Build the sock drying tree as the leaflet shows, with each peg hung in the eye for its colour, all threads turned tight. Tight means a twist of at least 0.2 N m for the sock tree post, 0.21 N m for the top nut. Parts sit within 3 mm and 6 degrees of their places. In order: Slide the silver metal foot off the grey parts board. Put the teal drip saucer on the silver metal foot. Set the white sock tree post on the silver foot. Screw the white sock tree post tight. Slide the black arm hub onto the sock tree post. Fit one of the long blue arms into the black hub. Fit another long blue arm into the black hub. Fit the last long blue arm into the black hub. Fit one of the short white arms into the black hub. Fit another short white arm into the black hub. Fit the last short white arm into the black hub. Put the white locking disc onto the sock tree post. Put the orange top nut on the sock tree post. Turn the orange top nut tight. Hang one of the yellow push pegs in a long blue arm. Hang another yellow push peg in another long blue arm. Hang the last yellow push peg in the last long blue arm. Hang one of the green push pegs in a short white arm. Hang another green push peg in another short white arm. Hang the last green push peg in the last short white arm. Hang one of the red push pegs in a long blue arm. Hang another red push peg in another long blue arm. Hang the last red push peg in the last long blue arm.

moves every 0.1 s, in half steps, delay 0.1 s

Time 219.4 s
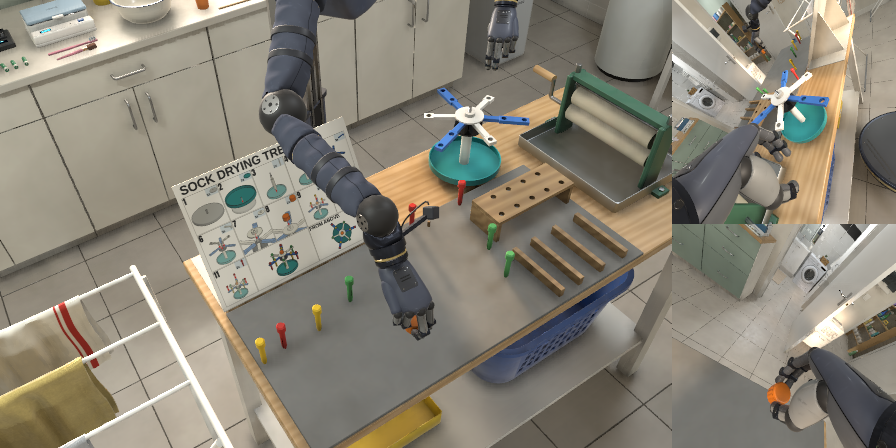C545 R520745430500600500547500412023t515526624i524564626m506564625r490542556l478541551e461685514 L590734635500600500522500597035t515478624i523428625m506428625r490460566l479461560e567691730

hold
hold
R508494529500482500500
R519492560502460502500
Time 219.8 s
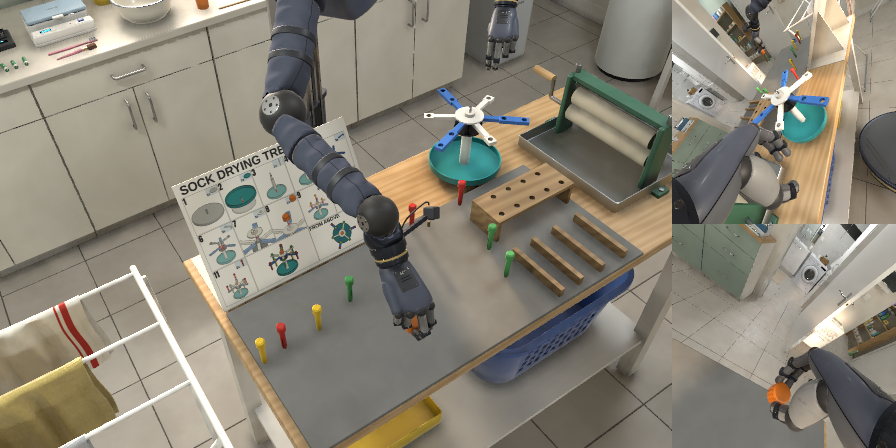C545 R520745431500600500551500414023t515526624i524564626m506564625r490542556l478541551e459685514 L590734635500600500522500597035t515478624i523428625m506428625r490460566l479461560e567691730

R527490589504442504500
R531486607506430504500
R534484615506426504500
R536486618504424504500
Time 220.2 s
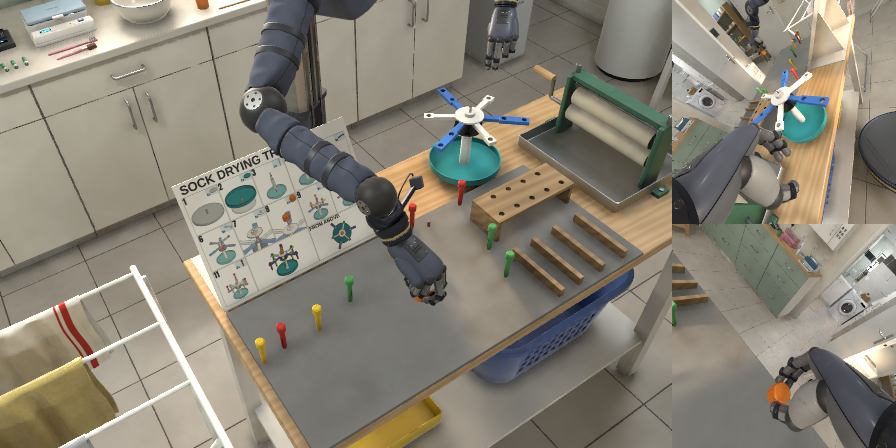C545 R527742453496600502585505447023t515526624i524564626m506564625r490542556l478541551e449682516 L590734635500600500522500597035t515478624i523428625m506428625r490460566l479461560e567691730

R536488618503424506500
R536488618503424506500
R536486618503422506500
R536484618501422506500
